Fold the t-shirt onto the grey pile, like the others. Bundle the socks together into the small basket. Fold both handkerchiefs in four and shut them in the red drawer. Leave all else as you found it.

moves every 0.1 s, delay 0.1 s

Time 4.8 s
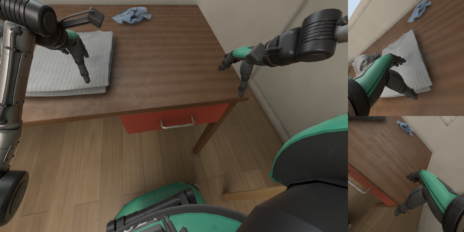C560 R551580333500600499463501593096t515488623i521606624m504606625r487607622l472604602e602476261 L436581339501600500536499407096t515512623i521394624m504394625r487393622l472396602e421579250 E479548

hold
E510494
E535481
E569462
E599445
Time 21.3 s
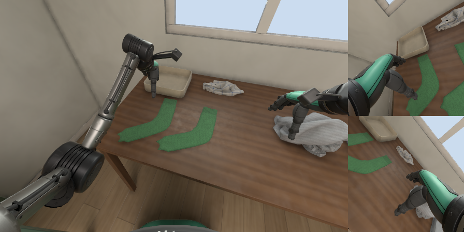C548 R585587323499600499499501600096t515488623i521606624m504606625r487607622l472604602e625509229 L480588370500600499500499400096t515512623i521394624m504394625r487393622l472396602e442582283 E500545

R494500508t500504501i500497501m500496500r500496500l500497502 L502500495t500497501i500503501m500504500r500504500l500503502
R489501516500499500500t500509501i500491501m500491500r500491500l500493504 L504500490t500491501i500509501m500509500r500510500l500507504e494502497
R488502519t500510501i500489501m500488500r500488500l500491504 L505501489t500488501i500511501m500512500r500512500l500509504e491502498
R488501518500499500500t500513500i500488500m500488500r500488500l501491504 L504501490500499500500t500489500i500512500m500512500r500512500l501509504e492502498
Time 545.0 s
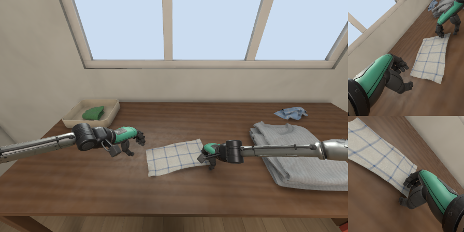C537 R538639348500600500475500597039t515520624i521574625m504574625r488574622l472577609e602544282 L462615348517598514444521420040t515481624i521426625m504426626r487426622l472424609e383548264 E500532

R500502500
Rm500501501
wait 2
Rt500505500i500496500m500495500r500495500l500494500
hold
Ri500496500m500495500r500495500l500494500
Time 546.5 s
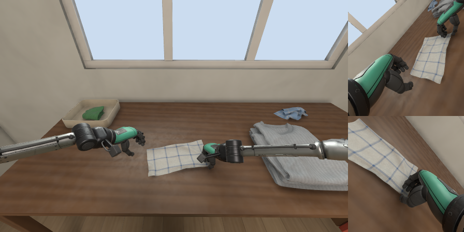C537 R538639348500600499476501597019t515527625i521562625m504559625r488559622l472561609e602544283 L462615348517598514444521420040t515481624i521426625m504426626r487426622l472424609e383548264 E500532

Rt500506500i500495500m500495500r500495500l500496500
Rt500505500i500494500m500495500r500495500l500496500
Rt500505500i500494500m500495500r500495500l500496500
R500503499t500506500i500494500m500495500r500495500l500496500
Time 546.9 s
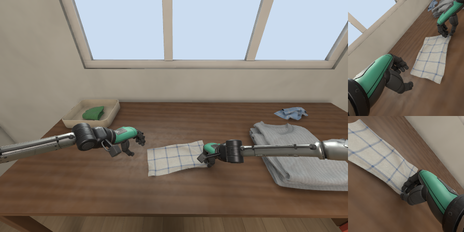C537 R538639348500600500475500597005t515534625i521556626m504553625r487553622l472555609e602544282 L462615348517598514444521420040t515481624i521426625m504426626r487426622l472424609e383548264 E500532

Rt500506500i500493499m500494500r500495500l500496500
Rt500506500i500493499r500496500l500495500
R501502500t500507500
Rt501509499
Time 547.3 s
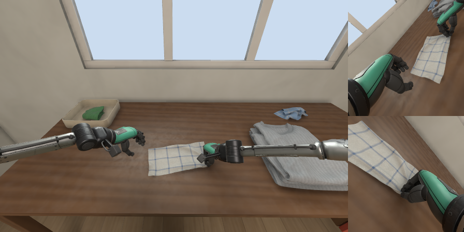C537 R538639348500600500475500597000t514537626i521548625m503548626r487548622l472550609e602544283 L462615348517598514444521420040t515481624i521426625m504426626r487426622l472424609e383548264 E500532

R501503500t501510499i500499500
Rt501509497i500499500m501498499
Rt501514495i499496499m501496498
R501502500t502521493i499490496m501494497
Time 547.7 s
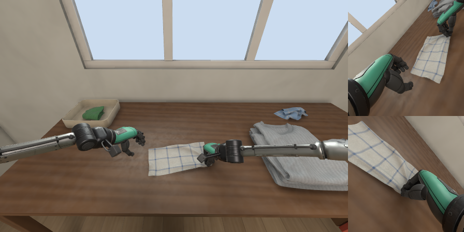C537 R538639348500600500475500597000t515540626i521549625m504548626r487547622l472549609e602544283 L462615348517598514444521420040t515481624i521426625m504426626r487426622l472424609e383548264 E500532

hold
R500502500
hold
Rt502518493
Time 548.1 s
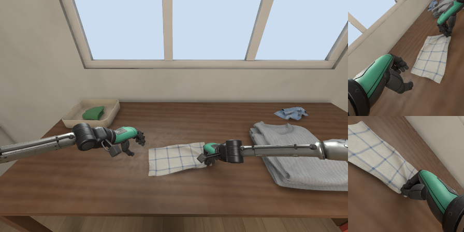C537 R538639348500600500476500597000t515543625i523550626m504547626r487547622l472549609e603544282 L462615348517598514444521420040t515481624i521426625m504426626r487426622l472424609e383548264 E500532

hold
R500503500
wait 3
R501502499
hold
hold
Ri497490496
hold
R500503500
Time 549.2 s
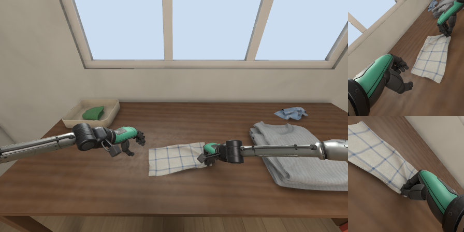C537 R538639348500600500475500597000t515543625i522550626m504547626r487547622l472549609e603544282 L462615348517598514444521420040t515481624i521426625m504426626r487426622l472424609e383548264 E500532

hold
Rt503517494
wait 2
R500496501500500501500
R499492502501500502500
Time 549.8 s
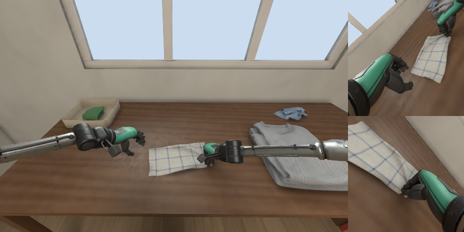C537 R538639348500600500476500597000t514545625i521550626m504546625r487547622l472549609e602544283 L462615348517598514444521420040t515481624i521426625m504426626r487426622l472424609e383548264 E500532

R498485505502499503500
R497481506502499503500
R496479507502499503500
R495481508502499504500
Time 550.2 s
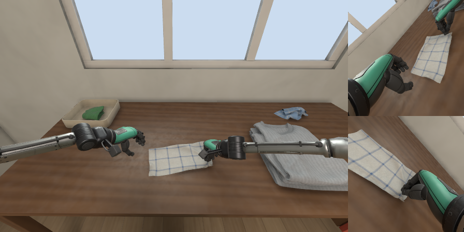C537 R537634349497600502475497597000t514545625i521550626m504546625r487547622l472549609e604542281 L462615348517598513444521420040t515481624i521426625m504426626r487426622l472424609e383548264 E500532

R494483509502499504500
R494485510502500504500t501498500i500500499m500504500r500504500l500504500
R493486512501500503500e496492504
R492487513500499503500e492491507
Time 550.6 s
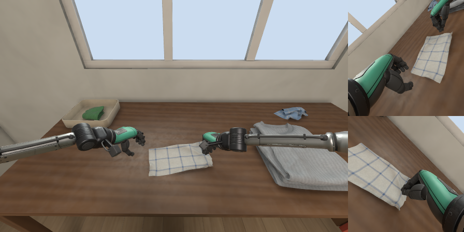C537 R534626353491599505474493596000t514545625i521552626m504547625r487548622l472549609e605540281 L462615348517598513444521420040t515481624i521426625m504426626r487426622l472424609e383548264 E500532

R490488514500499503500t501502499i499497499e492493507
R489488515500499503500i499496499m500501500e490495508
R488490515500499503500t501503499e490497508
R488488517501499504500t500502499i500496499e489495508
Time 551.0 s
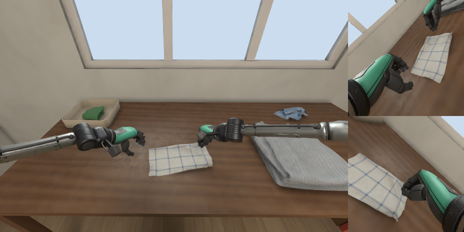C537 R530621359487599504473492596000t515544624i521553626m504549625r487551622l472553609e601537284 L462615348517598513444521420040t515481624i521426625m504426626r487426622l472424609e383548264 E500532

R488492516i500497499
R488493517500500503500
R489496517500499503500
R490496517501499503500
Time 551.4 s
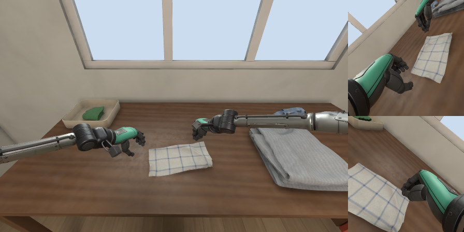C537 R524618367482598505473491596000t514544624i522552626m504549625r487551622l472553609e595536288 L462615348517598514444521420040t515481624i521426625m504426626r487426622l472424609e383548264 E500532

R491497517501499503500t500502499
R491497518501499503500
R491497519
R490498518501500502500t500502499
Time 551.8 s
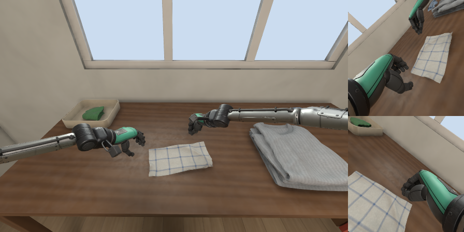C537 R520616375477597505472489595000t514544624i522552626m504549625r487551622l472553609e589537291 L462615348517598513444521420040t515481624i521426625m504426626r487426622l472424609e383548264 E500532

R490499518501499503500
R491499518500499503500e483506507
R493499516e485504505
R495500511501500501500i500498499
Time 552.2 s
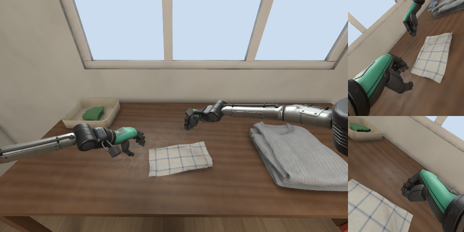C537 R516616383474596505471487595000t514544624i521552626m504549625r487551622l472553609e582539295 L462615348517598513444521420040t515481624i521426625m504426626r487426622l472424609e383548264 E500532

R498500506501500501500
Rt500502499
hold
hold
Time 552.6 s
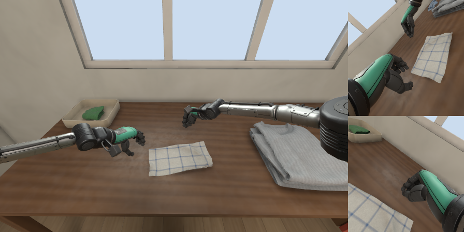C537 R514616386473596506471486595000t515544624i522553626m504549625r487551622l472553609e580541295 L462615348517598513444521420040t515481624i521426625m504426626r487426622l472424609e383548264 E500532

R503499496500501499500t500499499i500500501m499503501r500502500l500502501
R507500490499501498500t499489500i501509501m499511501r500509500l499508501
R512501484499502496500t499479501i501518502m499519502r500517501l499515501
R515503480499503495500t500478501i500519500m500519500r500519500l501514500
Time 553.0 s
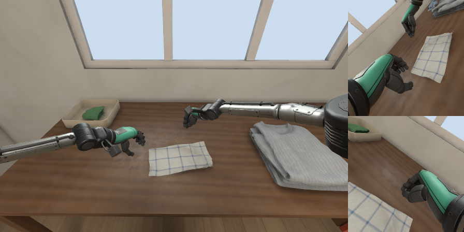C537 R516616384474596505472487595000t514541623i522555627m503553625r487554622l472555610e581539295 L462615348517598513444521420040t515481624i521426625m504426626r487426622l472424609e383548264 E500532

R515503479499503495500i499513499m501514500r500512499l501510499
R515505478499502495500t501494500r500506499l501508499e516491492
R514506478498502495500m500502500
R513506478498503495500i500500499l500504500
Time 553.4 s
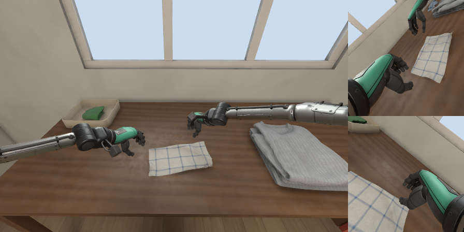C537 R522617375481598505475490596037t514520624i522573626m504572626r487571621l472571609e588534292 L462615348517598513444521420040t515481624i521426625m504426626r487426622l472424609e383548264 E500532

R513506479499503495500t500501500
R513507479499503495500
R513508479498503496500i499499500m501500499
R512509479498503496500
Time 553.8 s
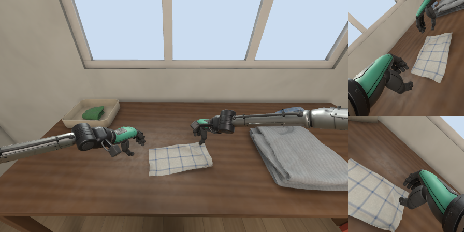C537 R529620366489599504478493597037t515521624i522573625m503572626r487572621l472574609e595534288 L462615348517598513444521420040t515481624i521426625m504426626r487426622l472424609e383548264 E500532

R511510479498503496500
R511511479498503496500e507500495
R511513479498502496500
R510514480498502496500e508508494
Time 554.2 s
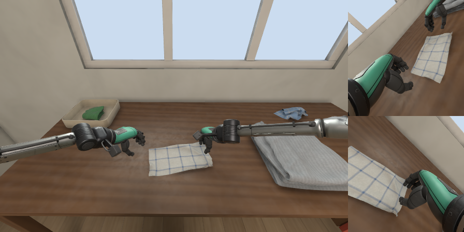C537 R534624356495600502483497598036t515521624i521572625m504572625r487572621l472574609e599534285 L462615348517598513444521420040t515481624i521426625m504426626r487426622l472424609e383548264 E500532

R508512484499502496500e508511494
R506508489499502497500e506509495
R503504494
hold
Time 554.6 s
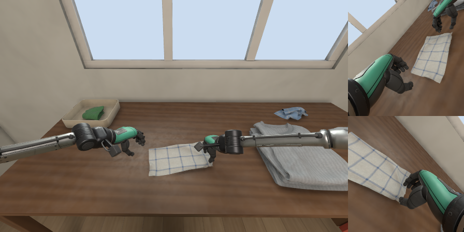C537 R538630349500600500486500599036t515521624i521572625m504572625r487572621l472574609e602538283 L462615348517598513444521420040t515481624i521426625m504426626r487426622l472424609e383548264 E500532

R500501499
hold
hold
hold
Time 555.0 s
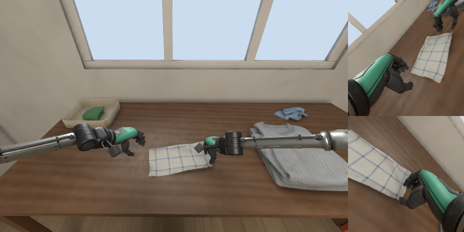C537 R538630349500600500486500599036t515521624i521572625m504572625r487572621l472574609e603539282 L462615348517598513444521420040t515481624i521426625m504426626r487426622l472424609e383548264 E500532

R500505496500499500500
R501511492500498500500
R501514490500498501500
R501513491500498501500
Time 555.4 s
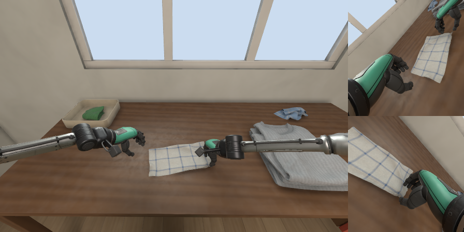C537 R538633347500600500484500599036t515521624i521572625m504572625r487572621l472574609e603540282 L462615348517598513444521420040t515481624i521426625m504426626r487426622l472424609e383548264 E500532

R500508494
R500502498
hold
hold
R500501500
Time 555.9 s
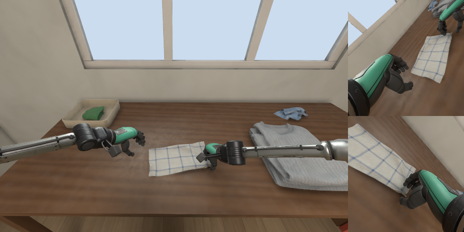C537 R538636345500600500483500598036t515521624i521572625m504572625r487572621l472574609e604542281 L462615348517598513444521420040t515481624i521426625m504426626r487426622l472424609e383548264 E500532

R500503500
R500504500
R500504500
R500504500
